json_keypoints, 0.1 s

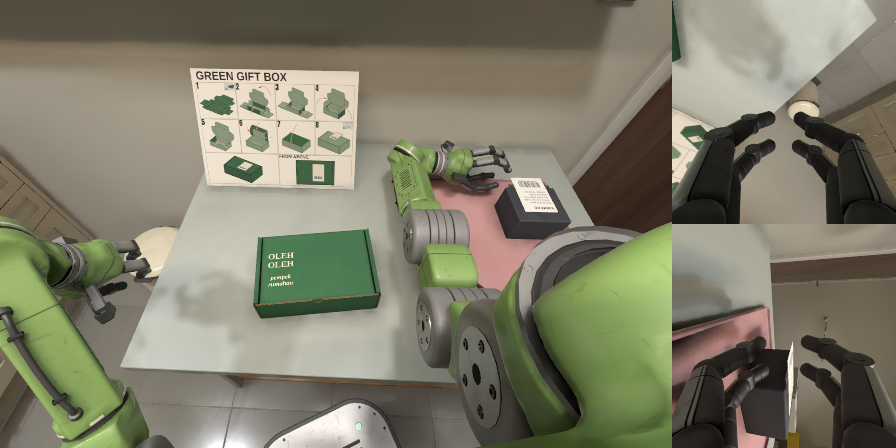R 482 -651 81, -41 -90 -17, -7 -15 99, 38, tips 18 -27 147, 18 27 146, -18 27 147, -18 -27 146. L 500 220 140, 44 -6 -89, -18 97 -15, 20, tips 19 18 147, 18 -18 146, -18 -18 146, -18 18 147. Base. Head -23 53. Camera 102 -30 640, 56 -24 -80, -39 -92 0
{"right": {"points": [530.8, -542.9, 102.0, 484.2, -646.1, 52.8, 480.0, -655.1, 110.0], "thumb": [18.4, -27.0, 146.6], "index": [18.4, 27.0, 146.2], "middle": [-18.4, 27.0, 146.5], "ring": [-18.4, -26.5, 146.3]}, "left": {"points": [446.9, 226.8, 247.7, 496.4, 239.0, 137.3, 503.7, 200.5, 143.4], "thumb": [18.7, 17.9, 146.7], "index": [18.4, -17.7, 146.3], "middle": [-18.4, -17.5, 146.5], "ring": [-18.4, 17.8, 146.5]}, "base": [0.0, 0.0, 0.000], "head": [-0.401, 0.921]}

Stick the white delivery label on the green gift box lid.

{"right": {"points": [527.9, -546.1, 102.4, 481.4, -649.3, 53.4, 477.1, -658.3, 109.8], "thumb": [18.4, -25.6, 146.6], "index": [18.4, 26.6, 146.2], "middle": [-18.4, 25.6, 146.6], "ring": [-18.4, -25.7, 146.4]}, "left": {"points": [446.4, 227.2, 247.3, 495.9, 239.6, 136.9, 503.2, 200.8, 143.0], "thumb": [18.7, 17.3, 146.7], "index": [18.4, -18.2, 146.3], "middle": [-18.4, -17.1, 146.6], "ring": [-18.4, 17.6, 146.5]}, "base": [-0.1, 0.1, 0.000]}
